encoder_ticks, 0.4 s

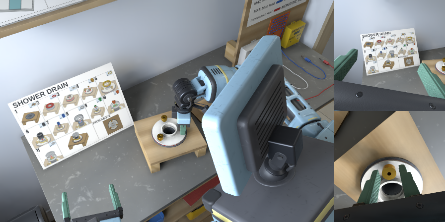R joints 126 23 -91 93 -83 91 -157, 518 -79 964, 0 0 -100, -72 69 0, 35. L joints 35 47 47 143 -102 71 -7, 414 373 1180, 93 -36 -7, -36 -88 -29, 110. Torso joints 388. Base. Camera 18 448 1910, 49 -43 -76, -67 -74 -1
3484,2314,1008,3105,1106,3088,263,35,2446,2586,2588,3678,893,2859,1966,110,388,0,0,2048

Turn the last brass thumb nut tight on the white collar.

3484,2314,1008,3105,1106,3088,267,2,2446,2586,2588,3678,893,2859,1966,110,388,0,0,2048
